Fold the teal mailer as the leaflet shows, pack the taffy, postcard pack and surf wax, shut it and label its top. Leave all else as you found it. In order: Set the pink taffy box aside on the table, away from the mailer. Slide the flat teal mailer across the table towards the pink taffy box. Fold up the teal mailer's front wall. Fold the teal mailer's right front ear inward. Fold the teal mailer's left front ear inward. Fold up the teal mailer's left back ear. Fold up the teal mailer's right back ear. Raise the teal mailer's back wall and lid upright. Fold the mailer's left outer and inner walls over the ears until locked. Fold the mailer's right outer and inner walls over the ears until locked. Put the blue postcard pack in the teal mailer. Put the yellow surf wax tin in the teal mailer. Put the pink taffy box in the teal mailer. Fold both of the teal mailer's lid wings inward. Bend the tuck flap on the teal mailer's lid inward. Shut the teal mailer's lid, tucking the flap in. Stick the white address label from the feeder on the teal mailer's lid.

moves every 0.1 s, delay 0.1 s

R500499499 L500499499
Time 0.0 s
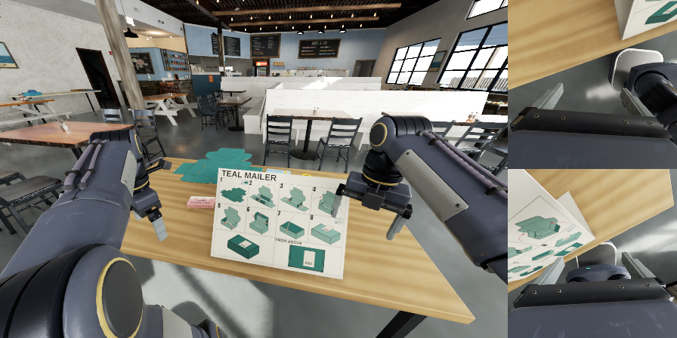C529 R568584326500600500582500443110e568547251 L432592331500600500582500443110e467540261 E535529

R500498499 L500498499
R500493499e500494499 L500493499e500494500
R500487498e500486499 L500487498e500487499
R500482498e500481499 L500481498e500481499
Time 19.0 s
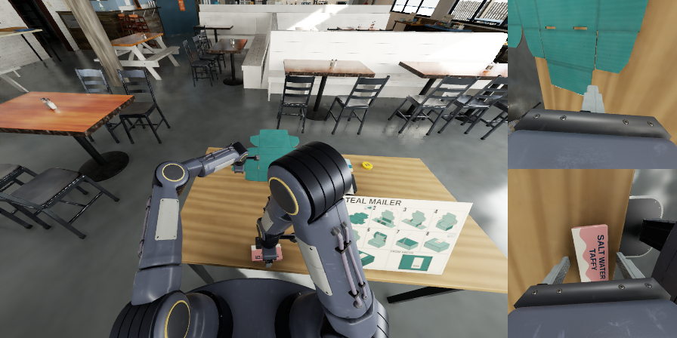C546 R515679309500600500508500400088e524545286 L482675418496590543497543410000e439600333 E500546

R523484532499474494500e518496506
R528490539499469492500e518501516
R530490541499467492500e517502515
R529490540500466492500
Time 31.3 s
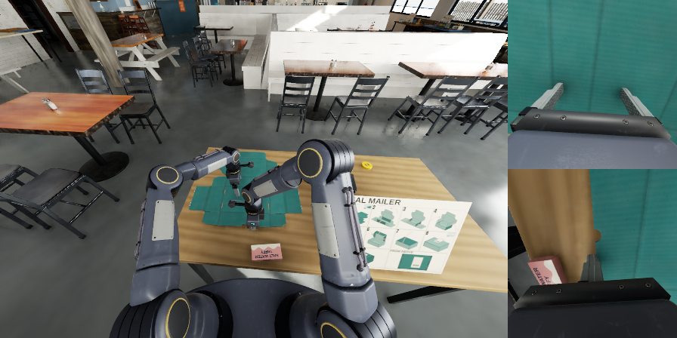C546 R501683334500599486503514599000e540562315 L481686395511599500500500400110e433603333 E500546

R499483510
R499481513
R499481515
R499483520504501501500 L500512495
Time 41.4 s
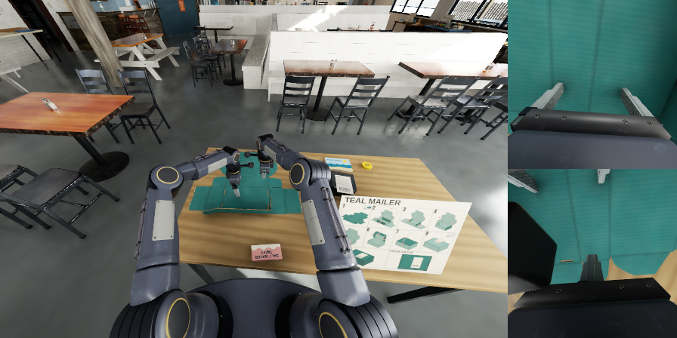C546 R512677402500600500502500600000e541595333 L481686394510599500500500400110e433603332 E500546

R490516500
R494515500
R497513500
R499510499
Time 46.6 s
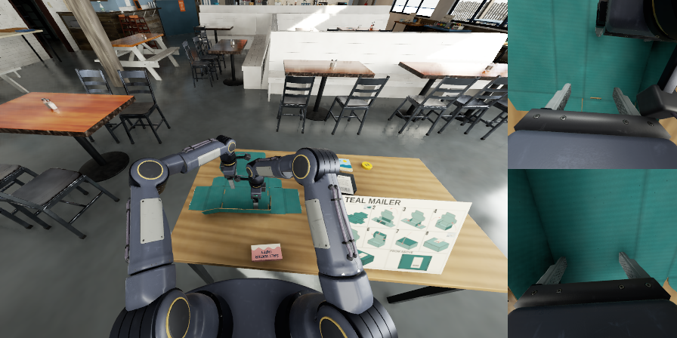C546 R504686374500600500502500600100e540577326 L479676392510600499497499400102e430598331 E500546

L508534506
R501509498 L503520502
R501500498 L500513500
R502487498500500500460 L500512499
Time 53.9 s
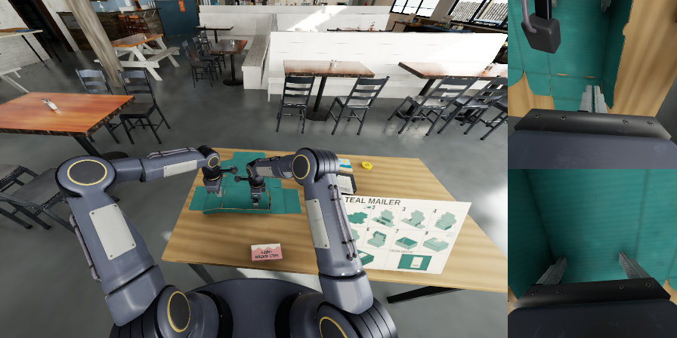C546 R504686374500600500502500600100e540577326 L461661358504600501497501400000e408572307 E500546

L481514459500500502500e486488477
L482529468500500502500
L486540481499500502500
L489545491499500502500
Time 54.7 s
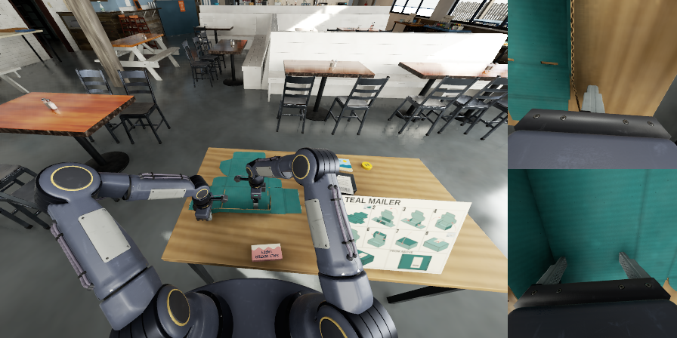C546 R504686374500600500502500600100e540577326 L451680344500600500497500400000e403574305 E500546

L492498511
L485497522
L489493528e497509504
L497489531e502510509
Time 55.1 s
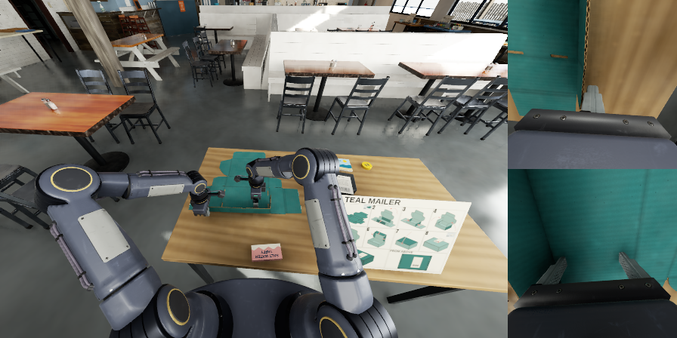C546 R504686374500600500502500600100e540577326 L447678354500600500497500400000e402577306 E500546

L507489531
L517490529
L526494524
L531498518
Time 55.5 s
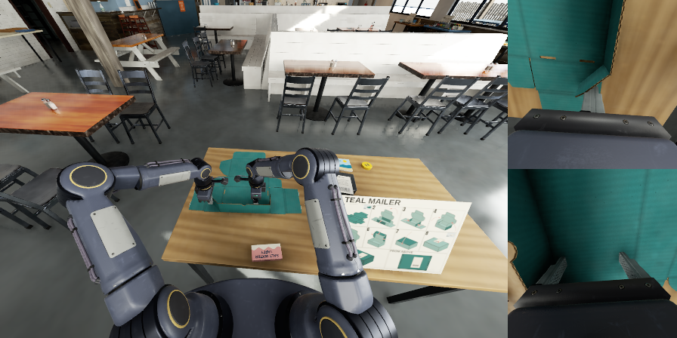C546 R504686374500600500502500600100e540577326 L453675364500600500497500400000e407580313 E500546

L534503510
L534507502
L531508494e515507512
L524509489
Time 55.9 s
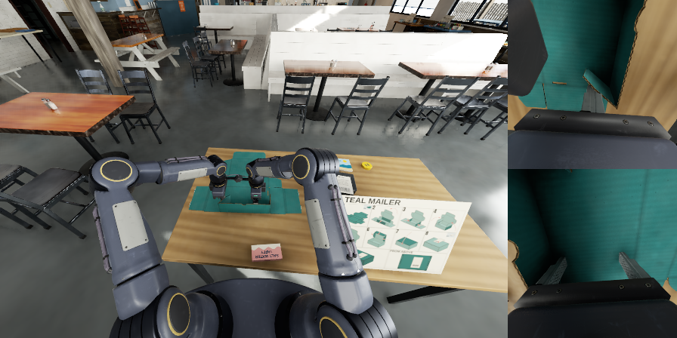C546 R504686374500600500502500600100e540577326 L467677366500600500497500400000e415583320 E500546

L519512486
L515513484
L511515485
L509516487
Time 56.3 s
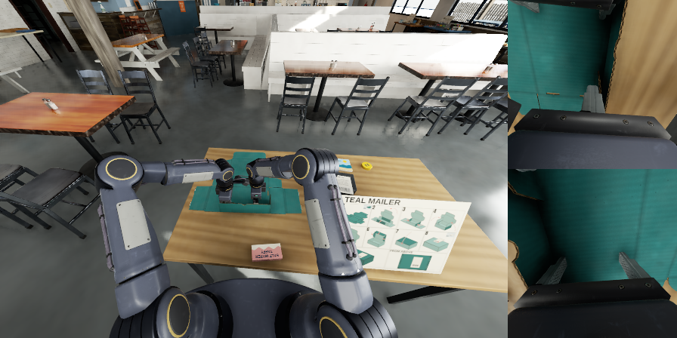C546 R505687374500600500502500600100e541578327 L472677362500600500497500400000e418582321 E500546

L507516490
L501500498
L499477502501500501500
L498459505501500502500
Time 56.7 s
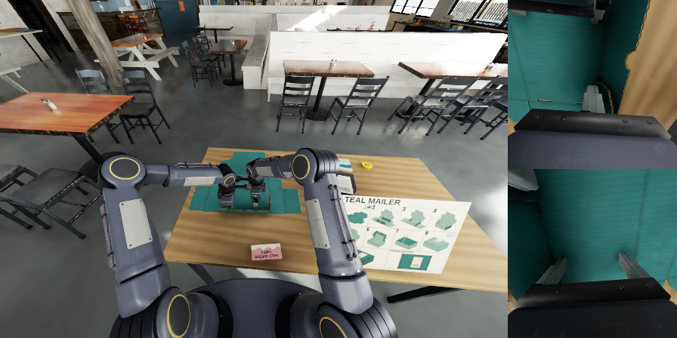C546 R504686374500600500502500600100e540577326 L474675360499600500497500400000e418581320 E500546

L490457513500500503500
L481465521e495492493
L472479528500500502500e492502497
L465494533500499503500e493509502
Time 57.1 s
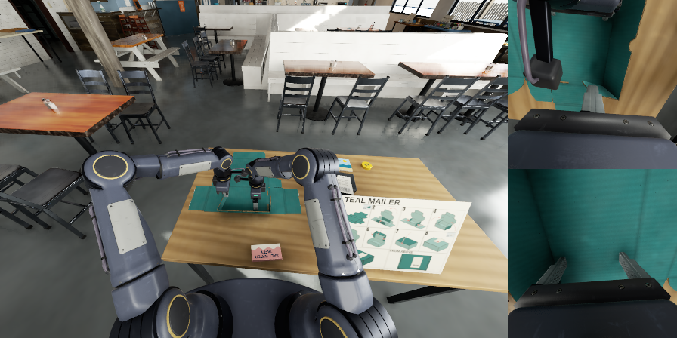C546 R504686374500600500502500600100e540577326 L466662368496600501497500400000e416576316 E500546

L465504534
L466509535500500502500
L471517535500500503500
L476523535501500503500
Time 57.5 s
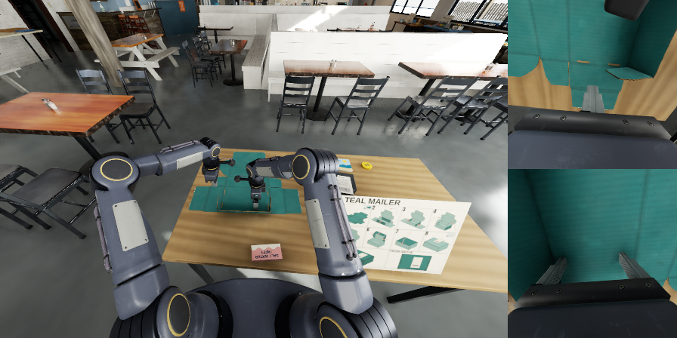C546 R504687374500600500502500600100e540577326 L450668385492600500498499400000e416584321 E500546

L478527535501500503500
L478529534501500503500
L479529534501500503500
L482528533
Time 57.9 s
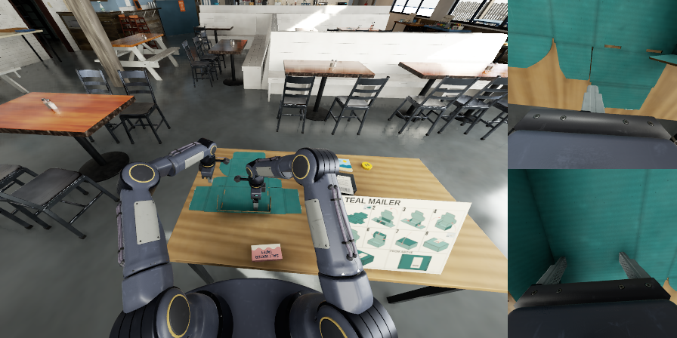C546 R504687374500600500502500600100e540577326 L441679399489599500498499400000e422598328 E500546

L490522520
L499515506501501501500
L503509501
L504506500
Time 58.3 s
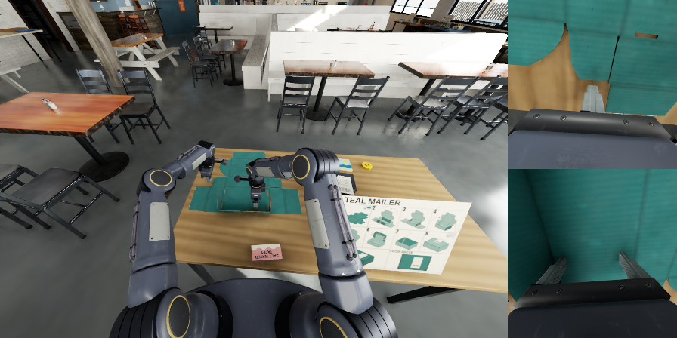C546 R504687374500600500502500600100e540577326 L439687404488599500497500400000e427606331 E500546

L507503500e502505501
L511501499
L511500499
hold
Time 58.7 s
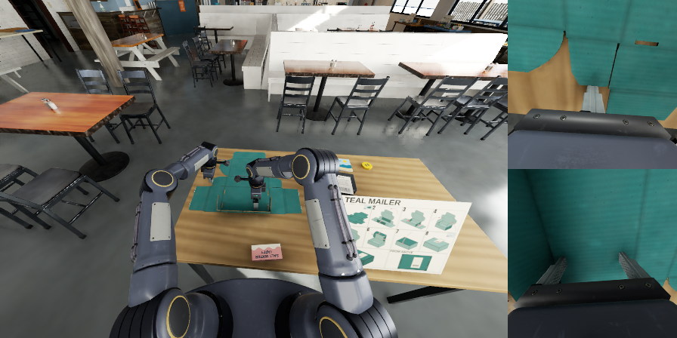C546 R505686373500600500502500600100e541577326 L441687404487599500497500400000e428607332 E500546

R500500500 L500499499500500500500
hold
hold
R501500498
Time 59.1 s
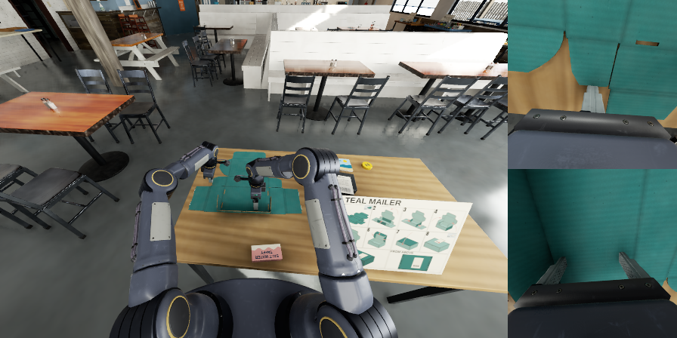C546 R504686373500600500502500600100e540577325 L441687403487599500497500400000e427606331 E500546

hold
R501501499 L501500499
R501503499 L501500499500500499500
R501506499 L501501499
R501508499 L501501499500500499500
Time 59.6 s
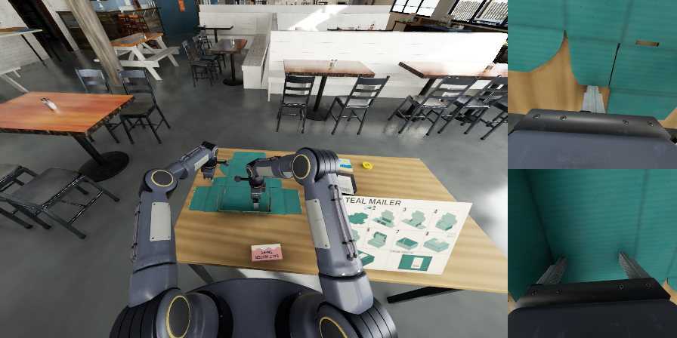C546 R504686373500600500502500600100e541577325 L441687404488599500497500400000e427606331 E500546

R501510499 L502501499
L505502499
L506501499
L507501499
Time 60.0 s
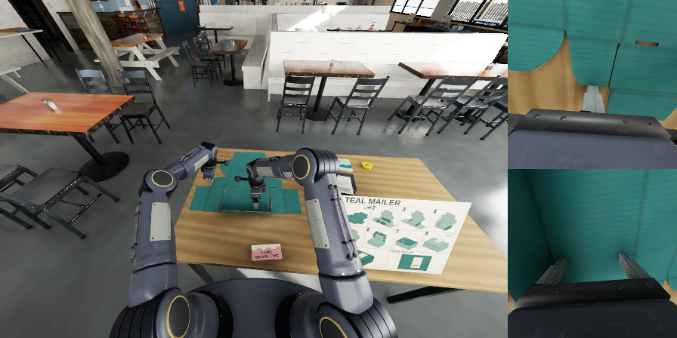C546 R504687374500600500502500600100e541577326 L441687404488599501498500400000e427607332 E500546

L507500499
hold
L507499499
L507498499
L507496499
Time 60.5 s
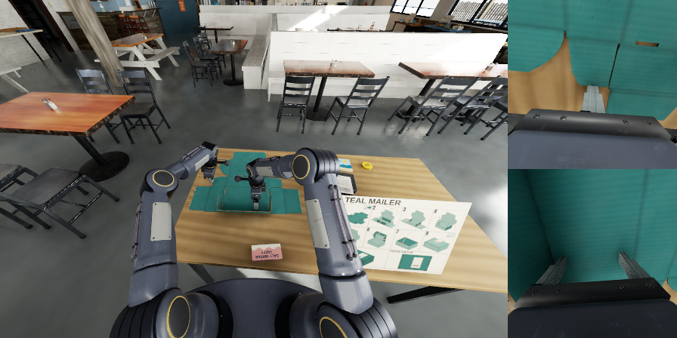C546 R505686374500600500502500600100e541577326 L441687404487599500498500400000e428607332 E500546

L507495499
L507495499
hold
hold
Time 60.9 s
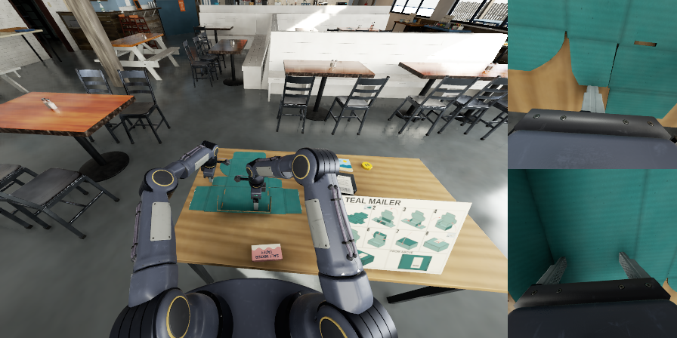C546 R505686374500600500502500600100e541577326 L441685404487599500498500400000e428606331 E500546

hold
L508497499
L508495499
L508494499
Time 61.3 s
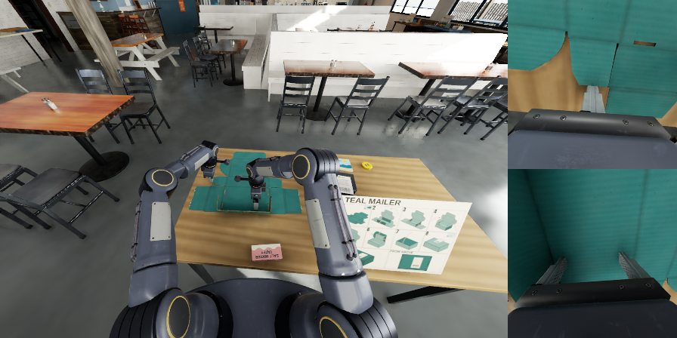C546 R505686374500600500502500600100e541577326 L441685404487599500498500400000e428605331 E500546

L508495499
L508496499
hold
hold
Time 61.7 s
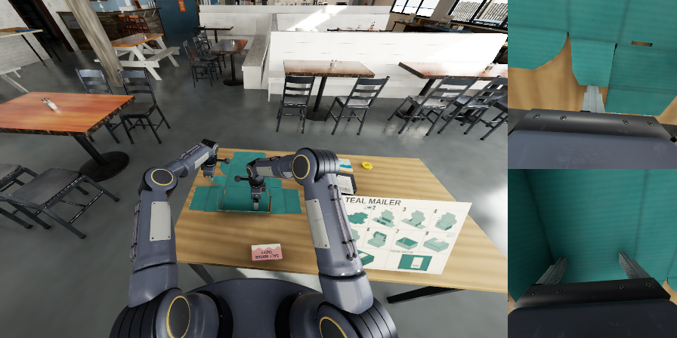C546 R505686374500600500502500600100e541577326 L442683404487599500498500400000e428604331 E500546

hold
L508497499
L509494499
L510491498
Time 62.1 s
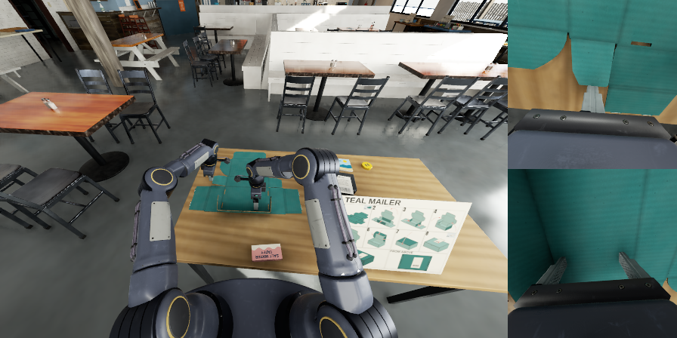C546 R505686374500600500502500600100e541577326 L442682404487599500498500400000e428604331 E500546

L511490498
L509494499
hold
hold
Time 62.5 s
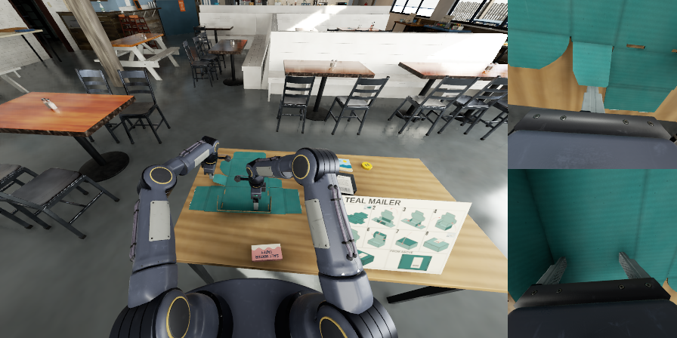C546 R505686374500600500502500600100e541577326 L443679404487599500498500400000e429602331 E500546

L510494499
L514488498
L519487498500501498500
L522489498500501496500
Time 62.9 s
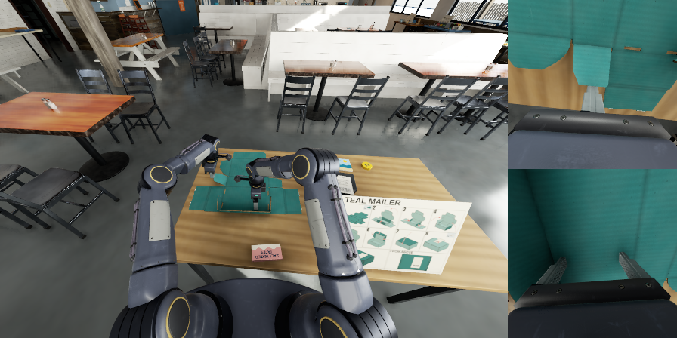C546 R505686374500600500502500600100e541577326 L446676404487599500497500400000e430600331 E500546

L525491499500500495500
L527494499500500496500
L530496498500500496500
L530498498500500495500
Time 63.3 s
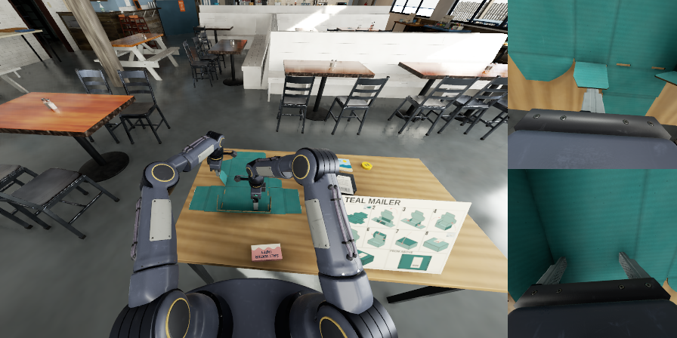C546 R504686374500600500502500600100e540577326 L456672404493600501497500400000e433598332 E500546

L527502498500500495500e506507503
L525506499500500496500
L521511499
L520515499500500499500
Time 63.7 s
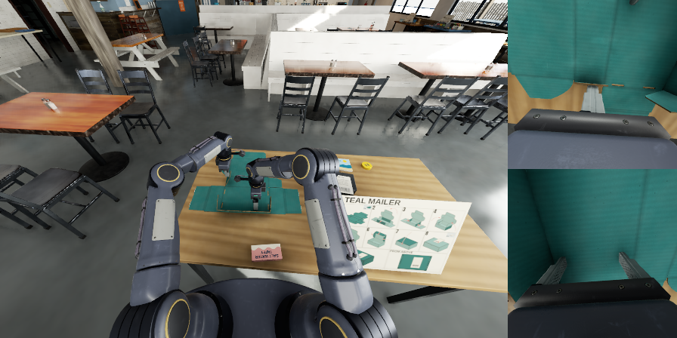C546 R504686374500600500502500600100e540577326 L468674403500600500497500400000e437601333 E500546

L515517499
L510516499
L506514499
L504513499
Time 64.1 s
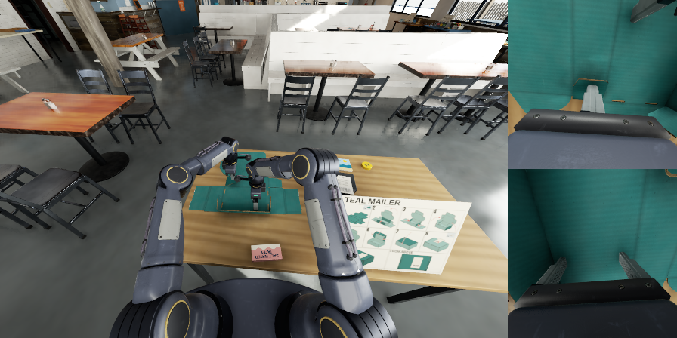C546 R504686374500600500502500600100e540577326 L474681403500600500497500400000e440605334 E500546

L502510500
R501508499 L501507500
R502499498 L500504499
R503487497500500500460 L500500499500500500540
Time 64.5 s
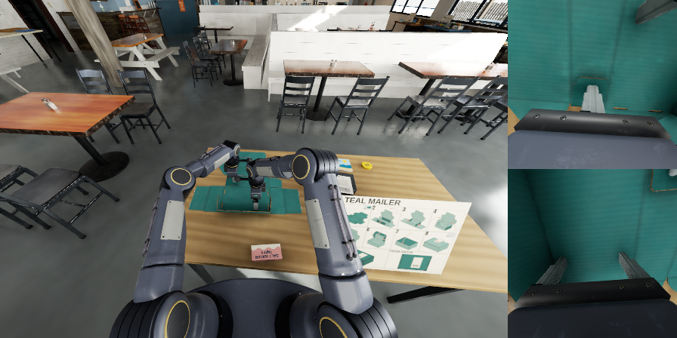C546 R504686374500600500502500600100e541577326 L475684403500600500497500400000e441607335 E500546

R502468500500500499460 L502481498500500500540
R502454503500500498460 L504462494500500500540
R508452503500500498500 L504464478501500500540
R518460503500500498460 L503483461500500500540e470472487
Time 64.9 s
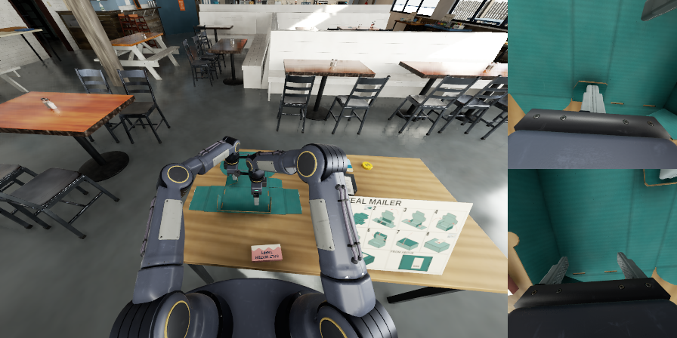C546 R506672374502600500502500600079e543568320 L476674400500600500497500400014e437597331 E500546

R532474503500500498460 L501500452500500500540e468479487
R543490504500500497460 L501513451500500500540e473485488
R546502508500500497460 L502524457499500500540
R543510513500500498471 L503531466499500500536
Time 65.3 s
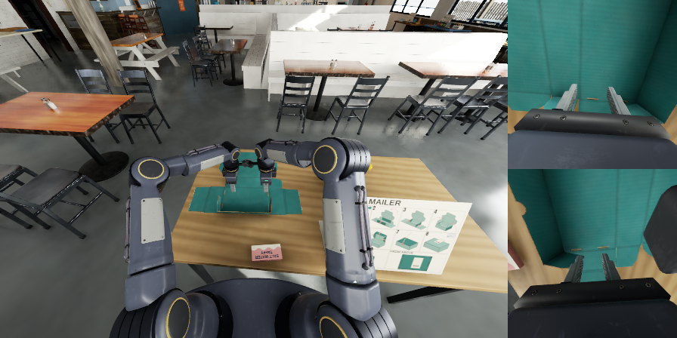C546 R521663376506600500502500600021e552564318 L477676381500600501497501400071e426590326 E500546

R536518521500500498500 L503527480
R529524526500500497500 L501518493
R524526529 L500513498
R523527531500500498500 L500511499
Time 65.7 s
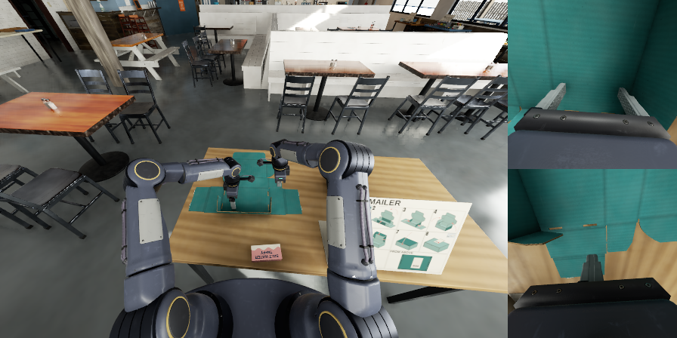C546 R536672386509600499502500600000e555575325 L478687374500600500497500400100e425592327 E500546

R522528532501500498500 L500510499
R520528530501501498500
R511521518
R502515506500500499500
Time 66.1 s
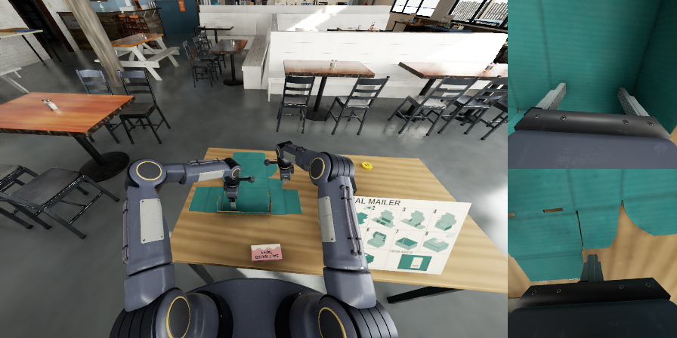C546 R545685400512599499503501600000e555591333 L477687374500600500497500400100e425592327 E500546

R497508501
R498504500
R499501499501500500500
hold
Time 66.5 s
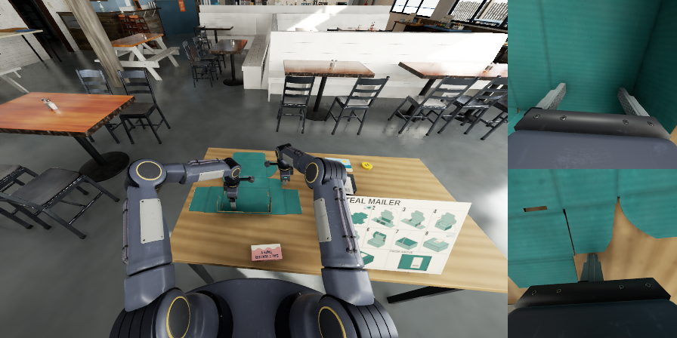C546 R544687401512599499503500600000e554593333 L478687374500600500497500400100e425593328 E500546

hold
R497501499
R494502499500499500500
R492502499
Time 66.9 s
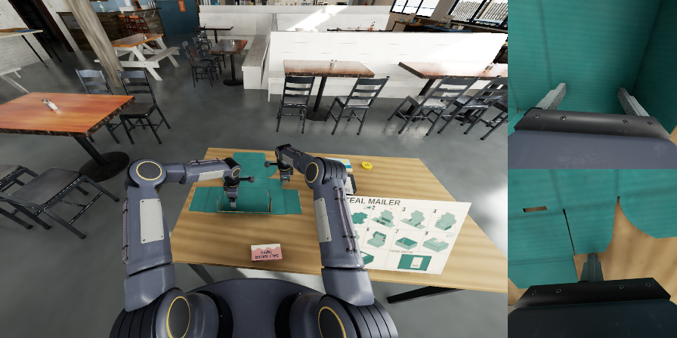C546 R544687401513599500503500600000e553593333 L477687374500600500497500400100e425593328 E500546

R490502499
R491502499
R492501500
hold
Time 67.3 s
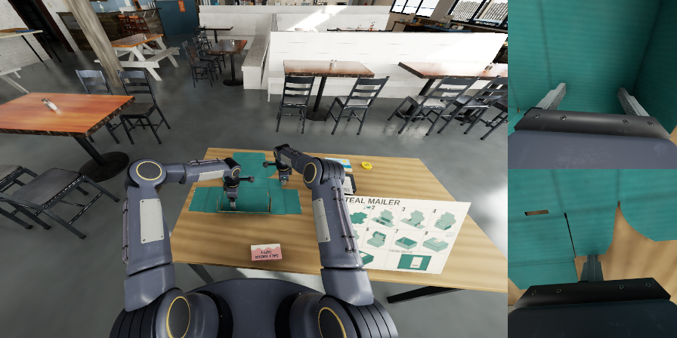C546 R542687401514599500502500600000e552593334 L477687374500600500497500400100e425593328 E500546

R493500499
R493499499
R493497499
R493496499
R493495499
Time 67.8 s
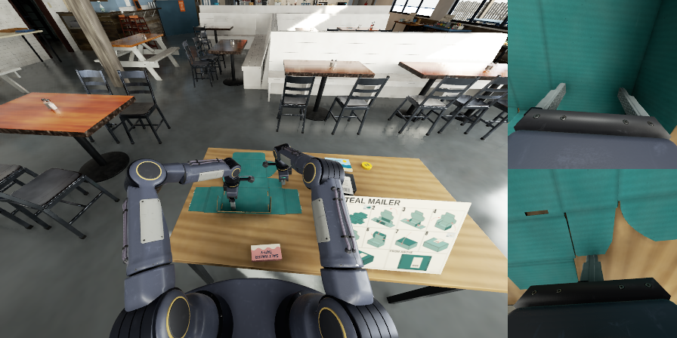C546 R542686401514599500502500600000e552593333 L477687374500600500497500400100e425592328 E500546

hold
hold
R493499498
hold
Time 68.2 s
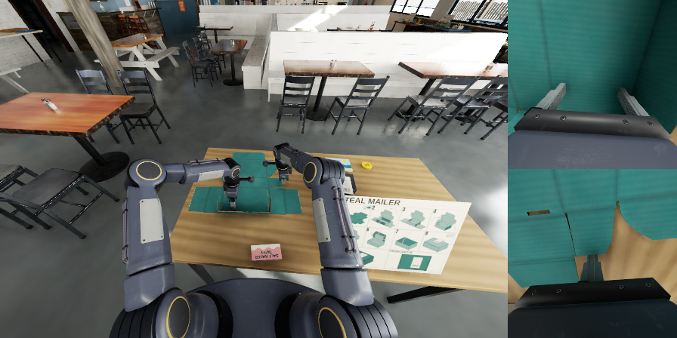C546 R542686401514599500502500600000e552592333 L477687374500600500497500400100e425592328 E500546

hold
R492498498
R492496498
R492494498
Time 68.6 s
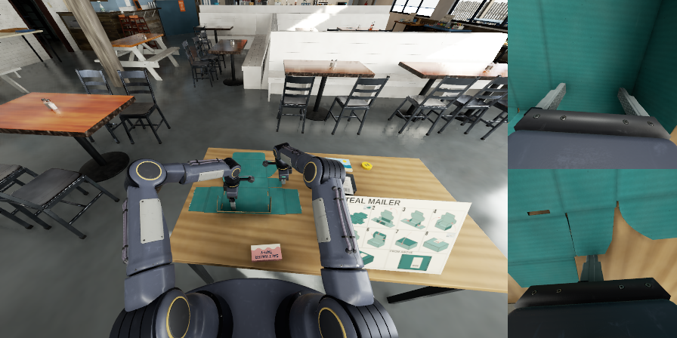C546 R542685401514599500502499600000e552592333 L477687374500600500497500400100e425592328 E500546

R491494498
R491493498
R491492498
R490491498
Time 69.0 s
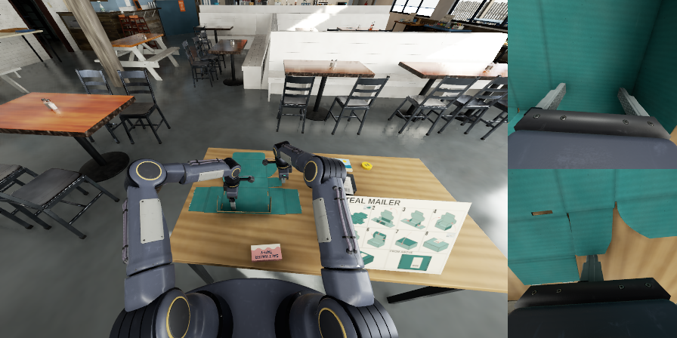C546 R542682401514599500502499600000e552590332 L477687374500600500497500400100e425592328 E500546

R489491499
R490494499
R492498499
hold
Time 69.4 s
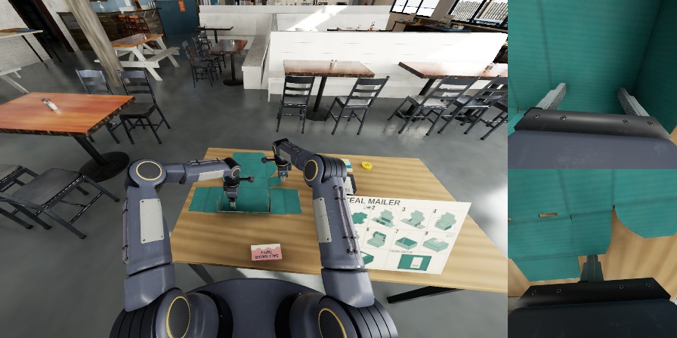C546 R541679401514599500502499600000e551589332 L477687374500600500497500400100e425593328 E500546

hold
R490495499
R485489499
R480486499500499503500
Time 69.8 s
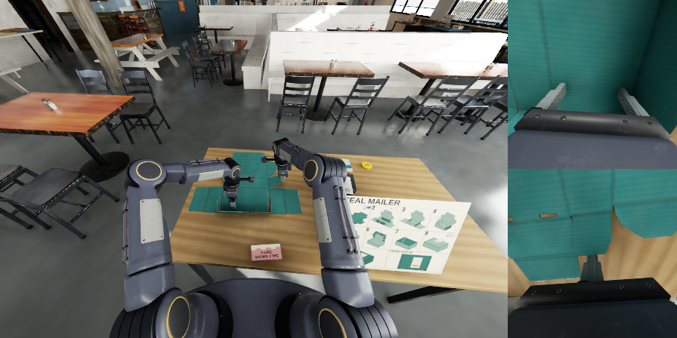C546 R540677401514599500502500600000e551588332 L477687374500600500497500400100e425593328 E500546

R477488499500499504500
R475493500500500505500
R472495500500500505500
R471497500500500505500
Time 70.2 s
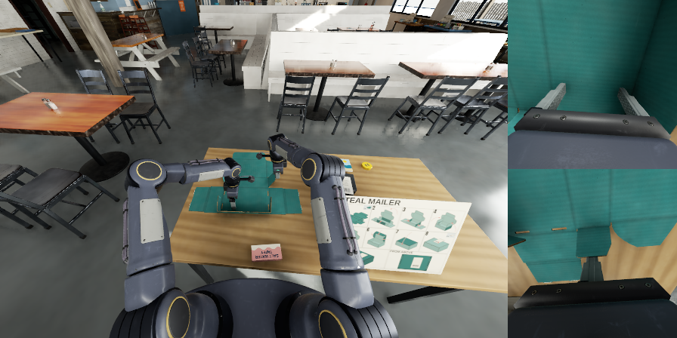C546 R530673401509600500502500600000e548587331 L477687374500600500497500400100e425593328 E500546

R471497500500500505500
R473501500500500505500
R475507500500500504500
R478512501
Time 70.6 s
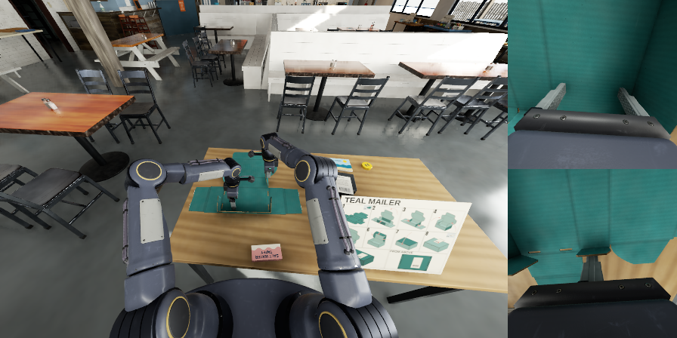C546 R517674401501600500502500600000e544591332 L477687374500600500497500400100e425592328 E500546

R481515500
R486516500500500501500
R491516500
R494515500
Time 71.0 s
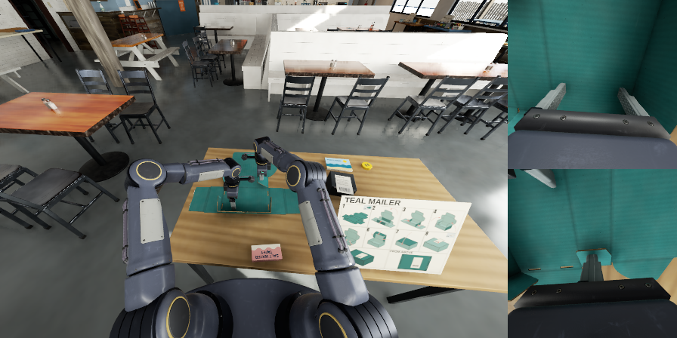C546 R510680401500600500502500600000e539597333 L478687374500600500497500400100e425592328 E500546

R496513499
R499510499
R500508499
hold
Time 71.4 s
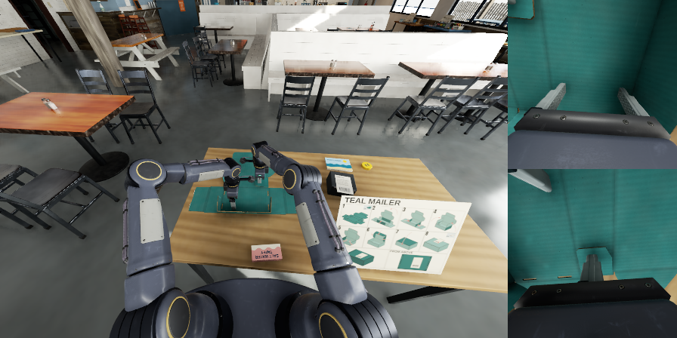C546 R509685401500600500502500600000e538600334 L478687374500600500497500400100e425593328 E500546

R500503500500500500540
R500497500500500500540
R500490499499500500540
R500485499499500500540
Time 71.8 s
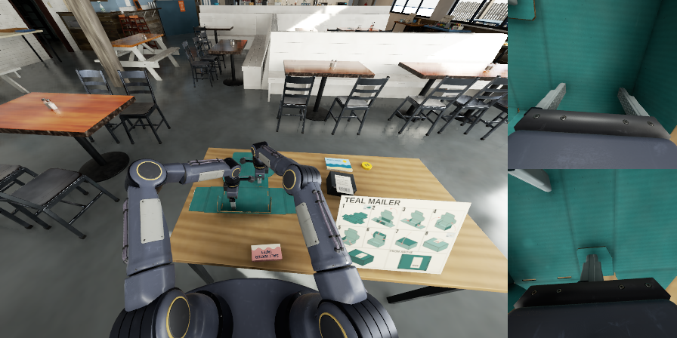C546 R509683401500600499502501600018e538599333 L478687374500600500497500400100e425592328 E500546

R500483499499500500540
R500483499499500500540
R500483499498500500540
R503484499498500500540
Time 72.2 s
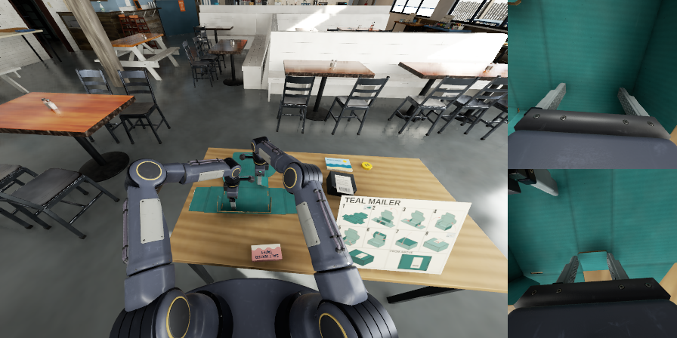C546 R509677401500600498502502600068e538597333 L478687374500600500497500400100e425592328 E500546

R506487498499500500527
R511493498499500500500
R514500499
R515504499499500500500
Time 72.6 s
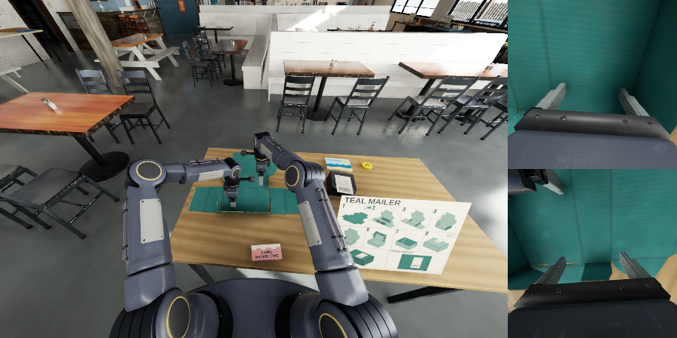C546 R512672401500600496502504600102e541594333 L478687374500600500497500400100e425592328 E500546

R514505498
R513506498
R513506498
R513506498
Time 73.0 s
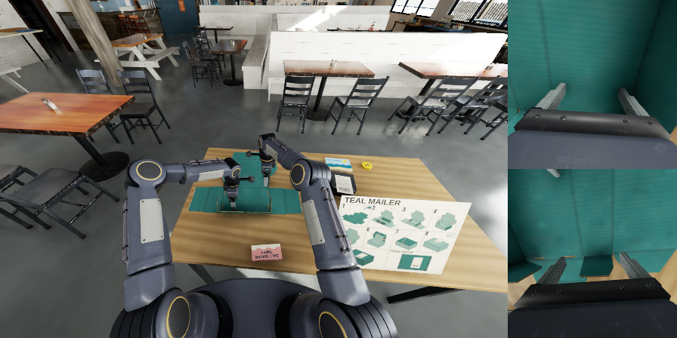C546 R518675400500600495502505600102e544593333 L477687374500600500497500400100e425592328 E500546

R512505498
R507503499
R503500500
hold
